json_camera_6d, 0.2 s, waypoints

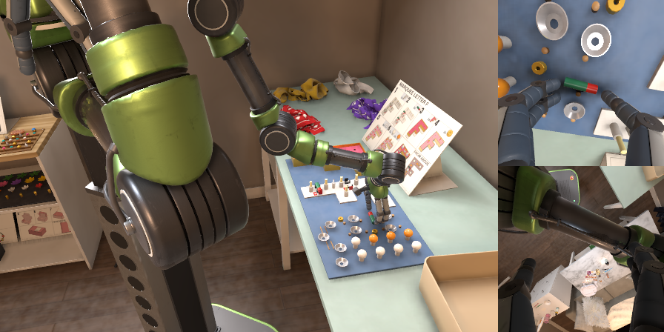R -205 -111 444, 9 82 56, 89 19 -42, 126, tips 0 -75 146, 12 74 147, -12 74 147. L 421 158 1312, 10 84 54, -20 -51 83, 57, tips 0 38 145, 12 -37 147, -12 -36 147. Base. Camera 1736, -9 -82 -56
{"right": {"position": [-0.205, -0.111, 0.444], "rotation": [0.452, -0.536, 0.713, 0.887, 0.188, -0.421], "gripper": 0.126, "thumb": [0.000, -0.075, 0.146], "index": [0.012, 0.074, 0.147], "middle": [-0.012, 0.074, 0.147]}, "left": {"position": [0.421, 0.158, 1.312], "rotation": [-0.974, 0.192, -0.120, -0.204, -0.514, 0.833], "gripper": 0.057, "thumb": [0.000, 0.038, 0.145], "index": [0.012, -0.037, 0.147], "middle": [-0.012, -0.036, 0.147]}, "base": [0.000, 0.000, 0.000]}

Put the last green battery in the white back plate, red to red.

{"right": {"position": [-0.205, -0.111, 0.444], "rotation": [0.452, -0.535, 0.713, 0.887, 0.188, -0.422], "gripper": 0.126, "thumb": [0.000, -0.075, 0.146], "index": [0.012, 0.074, 0.147], "middle": [-0.012, 0.074, 0.147]}, "left": {"position": [0.422, 0.165, 1.317], "rotation": [-0.974, 0.193, -0.122, -0.206, -0.514, 0.833], "gripper": 0.058, "thumb": [0.000, 0.038, 0.145], "index": [0.012, -0.037, 0.147], "middle": [-0.012, -0.037, 0.147]}, "base": [0.000, 0.000, 0.000]}
